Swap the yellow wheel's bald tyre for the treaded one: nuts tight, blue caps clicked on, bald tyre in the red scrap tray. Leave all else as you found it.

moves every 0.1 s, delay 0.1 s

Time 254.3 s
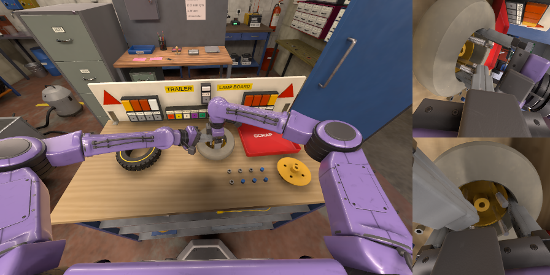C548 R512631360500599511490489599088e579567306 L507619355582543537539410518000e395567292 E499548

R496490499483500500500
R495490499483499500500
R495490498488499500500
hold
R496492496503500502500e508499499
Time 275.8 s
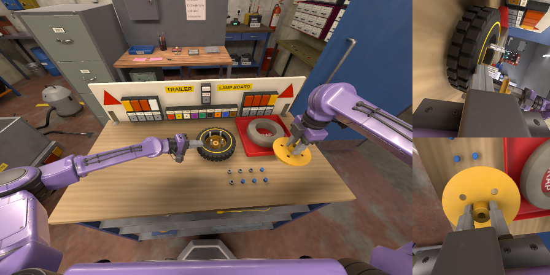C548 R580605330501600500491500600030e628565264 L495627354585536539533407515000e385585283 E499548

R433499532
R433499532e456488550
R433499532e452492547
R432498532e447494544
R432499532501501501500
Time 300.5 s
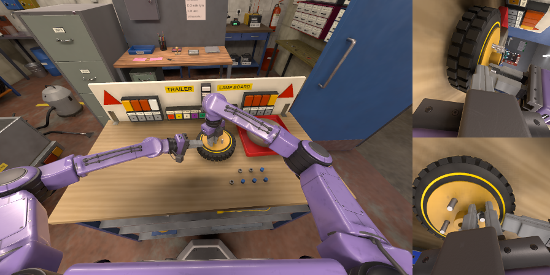C548 R508626353500600500423500436016e576586306 L495627354585536539533407515000e385585283 E499548

R496501501500571500500e500483502
R495501502500571500500e498482502
R496501503500571500500e497481502
R496501503500571500500e497481502
R497501504500571500500e496483501
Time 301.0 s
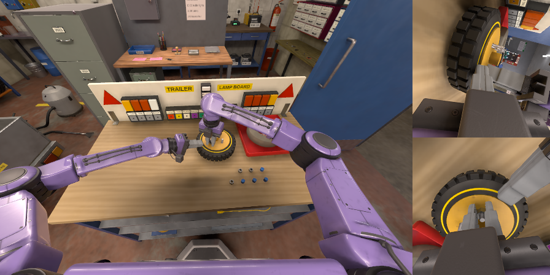C548 R506626353500600500414500550016e575577307 L495626354585536539533407515000e385584283 E499548

R497501505500571500500e496482500
R498501505500571500500e496483500
R499501506500571500500e495483500
R500501506500570500500e498482498
R501501506500566500500e496484499
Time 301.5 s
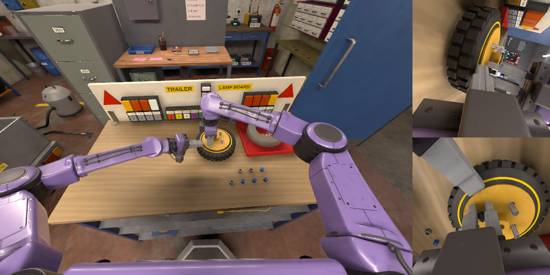C548 R505627355500600500508500600016e574570307 L495627354585536539533407515000e385585283 E499548

R501500504500546500500
R500500503500518500510
R499500501500481500506
R499501499500452500500e503514501
R499501498500435500500
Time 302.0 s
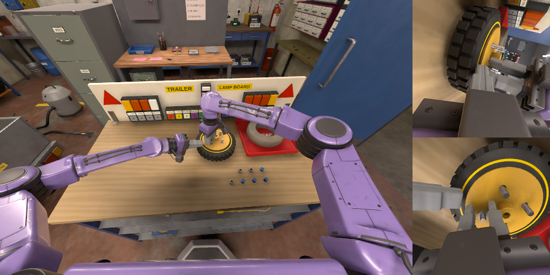C548 R505626356500600500558500581024e573565307 L495626354585536539533407515000e385584283 E499548

R500501497500430500500e506520500
R501500497500429500500
R501501497500429500500e505520500
R502501497500429500500
R503501497500429500500e504520499
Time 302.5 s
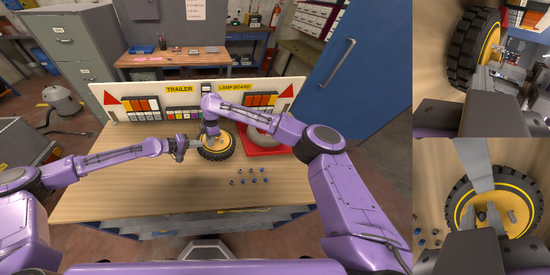C548 R505626354500600500457500590022e575573307 L495627354585536539533407515000e385584283 E499548

R504500499500429500500
R504501499500429500500e503520498
R505501501500429500500e501521498
R505501501500429500500e500521498
R504501502500430500500e498519498
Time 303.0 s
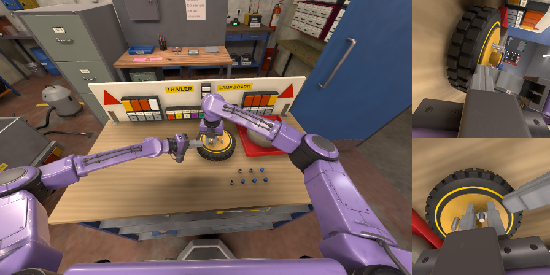C548 R507627353500600500400500500022e576582307 L495627354585536539533407515000e385585283 E499548

R503501503500434500500e497516498
R502501503500454500500
R501501502500482500478
R499501500500519500500e500496501
R498500499500548500500
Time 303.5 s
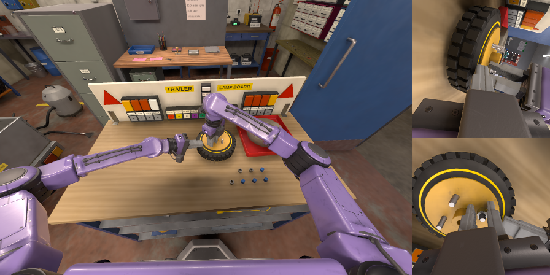C548 R508627354500600500433500426022e575588306 L495627354585536539533407515000e385584283 E499548

R497500499500565500500e502485502
R496500499500570500500
R496500500500571500500e500483502
R495500501500571500500e498482502
R496500502500571500500e497482502 Le501505500
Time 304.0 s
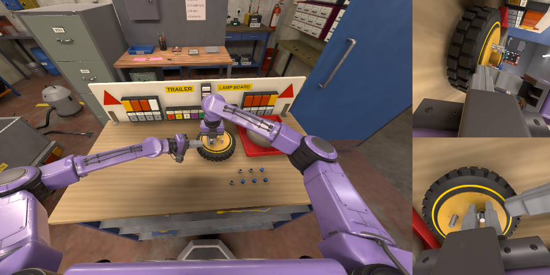C548 R507627353500600500400500508016e576582307 L495627354585536539533407515000e386585283 E499548

R496500503500571500500e497479502
R496500504500571500500e496481501
R497500505500571500500e496480500
R498500505500570500500e496483500
R499500506500570500500e495483500
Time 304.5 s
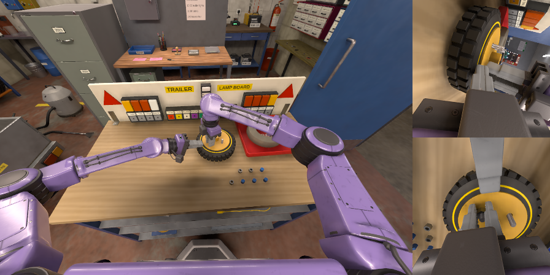C548 R505627354500600500464500593016e575573307 L495627354585536539533407515000e385586282 E499548

R500500506500570500500e496482499
R501500506500567500500e497481498
R500500505500546500500e497489499
R500500503500523500500e499494499
hold
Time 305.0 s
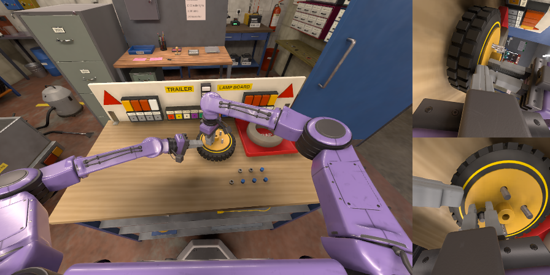C548 R506627356500600500561500579016e573566307 L495627354585536539533407515000e385586282 E499548

hold
hold
R498500501500474500510
R498500499500449500506e503515501
R498500498500432500500
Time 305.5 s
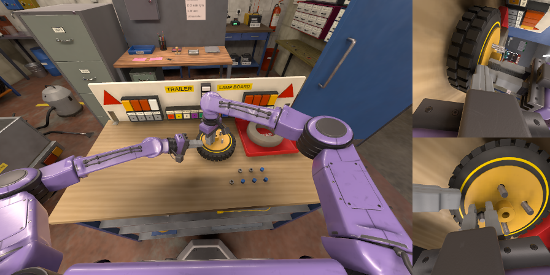C548 R505627356500600500560500580021e573565307 L495626354585536539533407515000e385586282 E499548

R500501498500429501500e505520501
R501501497500429501500
R502501496500429500500e505519500
R502501497500429500500e504519499
R503501498500429500500e503522499
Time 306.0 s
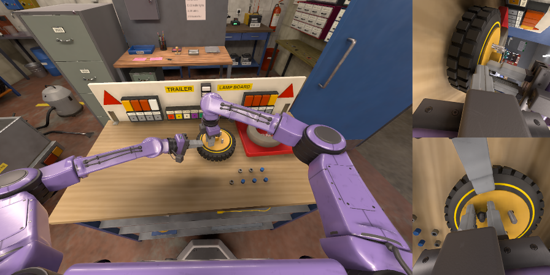C548 R505627354500600500467500594022e575573307 L495627354585536539533407515000e385586282 E499548

R504501499500429500500
R504501499500429500500e502520498
R504501500500429500500e501519498
R504501501500429500500e500518498
R504501502500430500500e498518498
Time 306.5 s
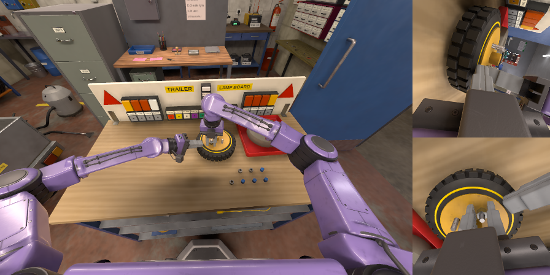C548 R507627353500600500400500500022e576582307 L495627354585536539533407515000e385586282 E499548

R504501503500434500500e497517498
R503501503500454500500e498512498
R501500502500482500478
R499500500500519500500
R498500499500548500500e502489502
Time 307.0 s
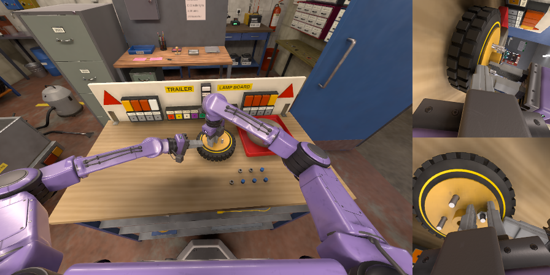C548 R508627353500600500433500425016e575589306 L495627354585536539533407515000e385586282 E499548

R496500499500565500500
R496500500500570500500e501484502
R496500501500571500500e500482502
R495500501500571500500e499481502
R496500502500571500500e498480502
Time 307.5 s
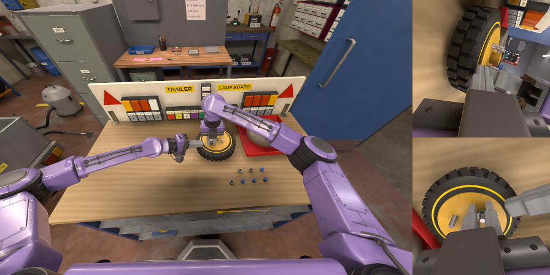C548 R507627353500600500400500497016e576582307 L495627354585536539533407515000e385586282 E499548

R496500503500571500500e498482501
R497500504500571500500e497482500
R497500505500571500500e496481500
R498500505500570500500e496481500
R499500506500570500500e495482500
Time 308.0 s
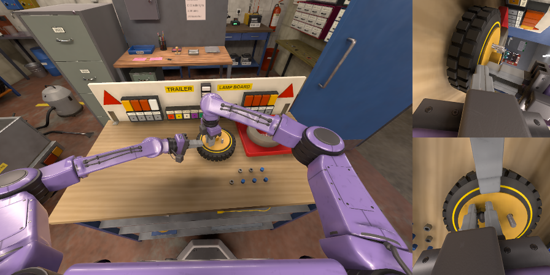C548 R505627354500600500464500593016e575573307 L495626354585536539533407515000e385586282 E499548

R500500506500571500500e496481499
R501500505500567500500e496482499
R501500504500546500500e498488499
R500500503500518500510
R499500501500481500506
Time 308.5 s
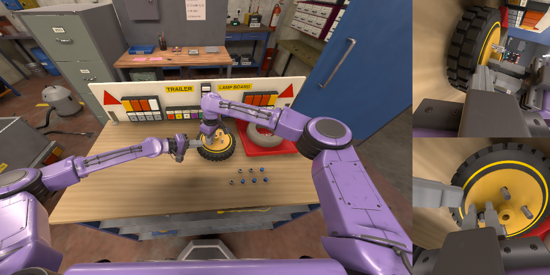C548 R505627356500600500561500579016e573565307 L495627354585536539533407515000e385586282 E499548

R499501499500452500500e502512501
R499501498500434500500e504519501
R500501496500430500500
R501500496500429500500e505518500
R501501496500429500500e504519500
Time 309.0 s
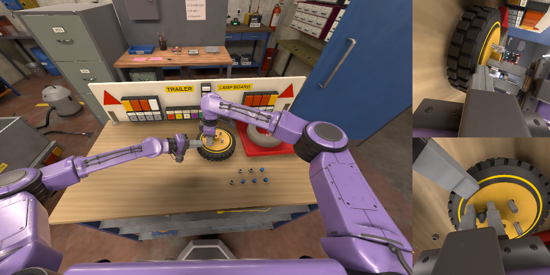C548 R505627355500600500500500600022e574570307 L495627354585536539533407515000e385586282 E499548

R502501497500429500500e504521499
R503501498500429500500
R504501499500429500500e502519499
R505501500500429500500e503519498
R505501501500430500500e501520498
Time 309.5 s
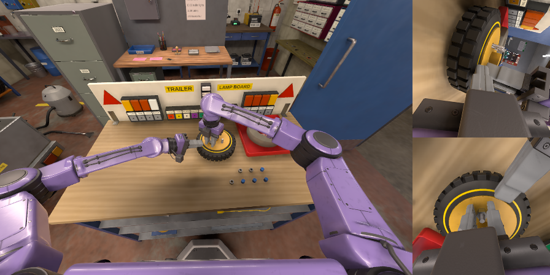C548 R506627353500600500410500543022e576578307 L495626354585536539533407515000e385586282 E499548

R505501501500430500500e500519498
R504501502500429500500e498518498
R503500502500433500500e497517498
R502500502500454500500
R501501502500482500478
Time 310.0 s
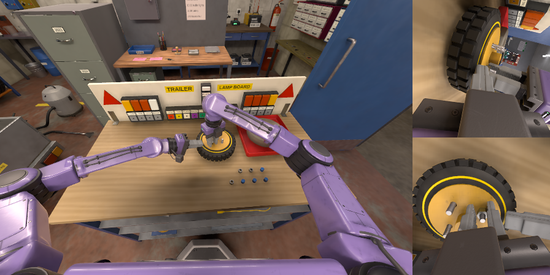C548 R508627353500600500421500438022e576587306 L495626354585536539533407515000e385586282 E499548

R499501501500519500500
R497501499500548500500e501488502
R496501499500565500500
R496501500500570500500e501484502
R495501501500570500500e500482502
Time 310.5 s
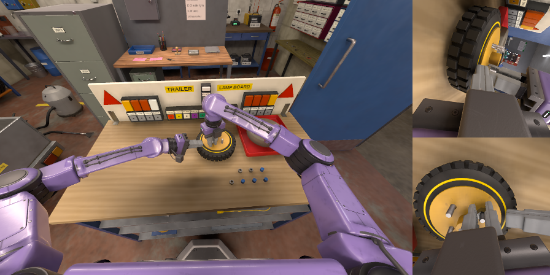C548 R507627353500600500407500464016e576585306 L495627354585536539533407515000e385586282 E499548

R495501502500570500500e498483502
R496501503500570500500e497482502
R496501504500571500500e498481501
R497501504500571500500e496482501
R498501505500570500500e497482500
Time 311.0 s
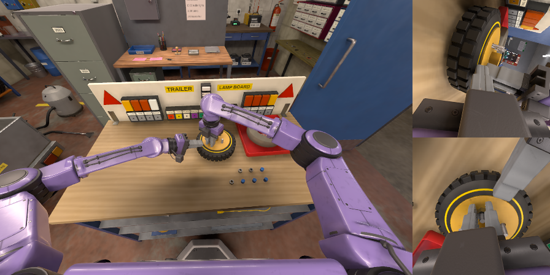C548 R506627353500600500419500559016e575576307 L495626354585536539533407515000e385586282 E499548

R498501505500570500500e496483500
R499501506500570500500e495484500
R500501506500570500500e496482499
R501501505500568500500e496482499
R502501505500559500500e497485499
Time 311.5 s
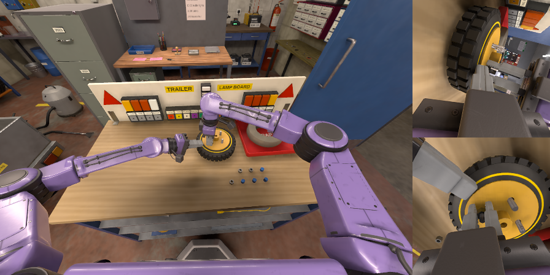C548 R505627355500600500518500598016e573568307 L495627354585536539533407515000e385586282 E499548

R502501504500547500500e498489499
R501501503500530500500
hold
hold
hold
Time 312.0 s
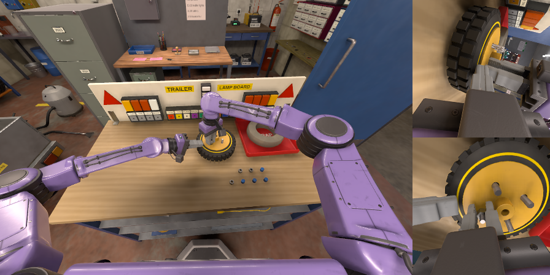C548 R506627356500600500580500560018e573564307 L495627354585536539533407515000e385586282 E499548

R500501501500501500510
R500501501500501500503
R500499501
R501490501
R501479501
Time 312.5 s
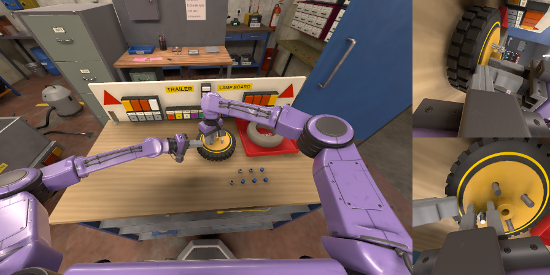C548 R506627356500600500581500559020e573564307 L496627354585536539533407515000e385586282 E499548

R502469500
R505467497500497500500e506485496
R517473486500483500500e523492494
R530481475500466500500e541499490
R544491463499450500500e557507484
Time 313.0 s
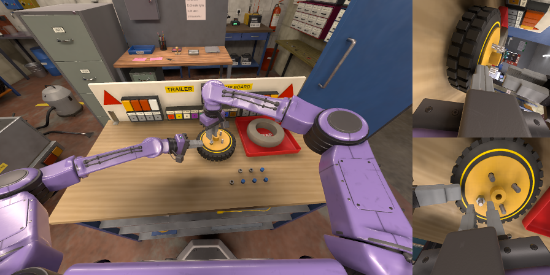C548 R507616355500600500579500561020e576558305 L496627354585536539533407515000e386586282 E499548

R552497457499442500504e565513477
R555502454499438500500e565520472
R554505454499438499504e560523468
R547515460499445499500
R538528468499456499500
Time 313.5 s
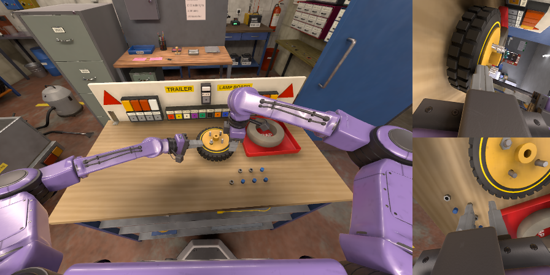C548 R530613335499600501500499600026e603564295 L495627354585536539533407515000e385586282 E499548

R525546480499473499500
R513559489499487499500e513532488 Le501498502
R505556496e505530495
R501545498
R500531500
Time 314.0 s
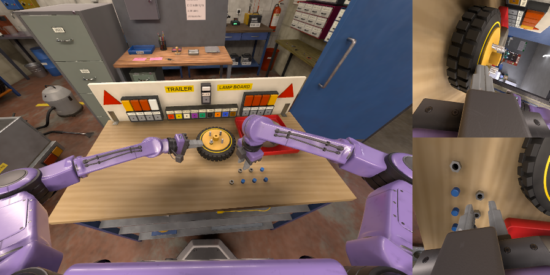C548 R541630326500600500460500592026e614577286 L495626354585536539533407515000e385586282 E499548

R500522500
R500512501
hold
hold
hold
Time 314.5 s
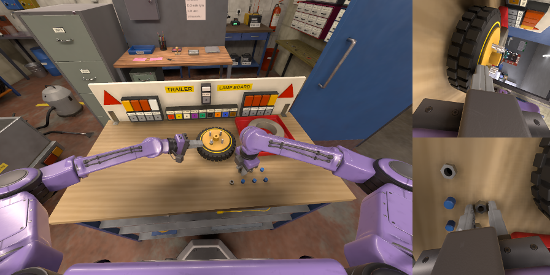C548 R541642326500600500460500592026e614581286 L495627354585536539533407515000e385586282 E499548

R500500501500500500474
hold
hold
hold
R500499501
R500488501
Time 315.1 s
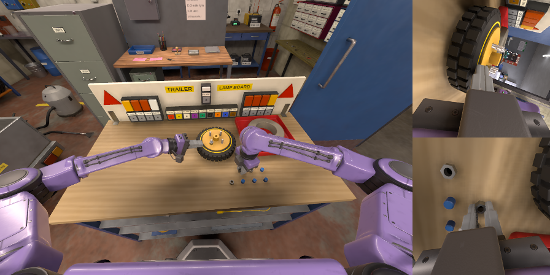C548 R541642326500600500460500592016e614581286 L495627354585536539533407515000e385586282 E499548

R500474501
R500456502e501480501
R499444504e498476502
R495445510500495500500
R491455516499487500500
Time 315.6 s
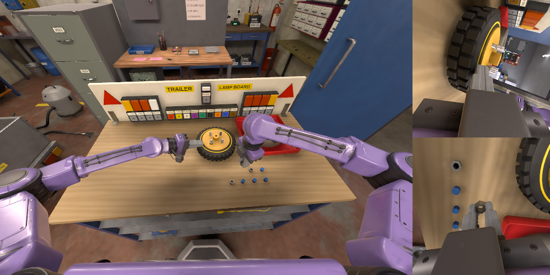C548 R541625327500600501460499592016e614575286 L495626354585536539533407515000e385586282 E499548

R488469522499469500500
R486481527500454500500e478502519
R484490532500444500500e475514521
R481496535500441500500e470519523
R480499538500440500500e466520522
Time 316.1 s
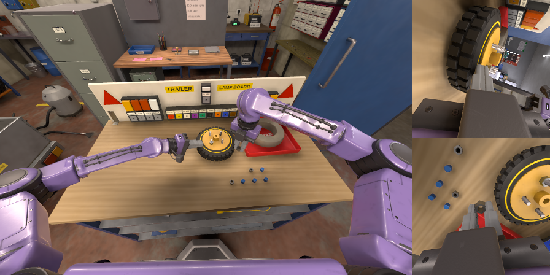C548 R534613338500600500415501552016e606571294 L495627354585536539533407515000e385586282 E499548

R479501539501439501500e465520520
R479501540501439501500e461520519
R479502540501440501500e458521517
R479501540501440500500e456515515
R479502540501441500500e455507513
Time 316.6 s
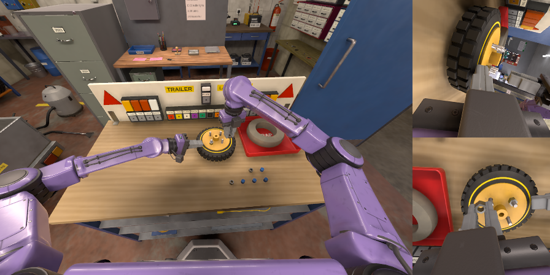C548 R526613353500600499405500469016e589580303 L495627354585536539533407515000e385586282 E499548

R481504537501443500500e459500510
R484507532501450500500
R490513522501467500500
R495518512
R499518506501496500500
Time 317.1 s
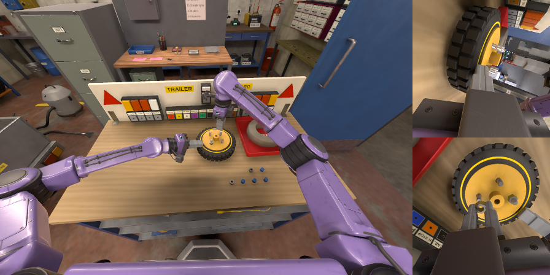C548 R518616369500600499460499408016e571582308 L496627354585536539533407515000e386586282 E499548

R500515503
R500511501
R500510501
R500507501
hold
